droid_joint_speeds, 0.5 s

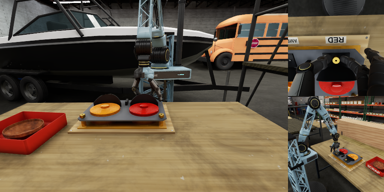R joints 34 19 11 137 -9 24 -94, 454 -175 72, 1 0 -100, 20 98 0, 25, tips 0 -26 175, 30 95 176, 0 23 177, -30 95 176. Torso joints 528. Base. Camera 1264 -262 341, -95 10 -31, 11 99 -1

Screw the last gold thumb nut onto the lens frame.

[0.06, 0.02, 0.02, -0.03, -0.02, 0.02, -0.14, 0.81, 0.000, -0.003, 0.000, 0.000, 0.051, -0.031, 0.000, 0.004, 0.000, 0.000, 0.052, -0.031, 0.000, 0.000, 0.000, 0.000]
